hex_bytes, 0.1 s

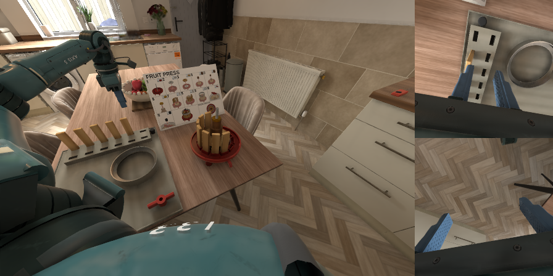R 447 163 33, 0 100 0, -90 0 43, 110. L -353 286 526, 0 100 0, 43 0 -90, 33. Base. Head 26 43. Camera 506, 0 68 73, 100 0 0

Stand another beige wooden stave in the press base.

8008008008008008000007867908ED800800800B30800800800800800
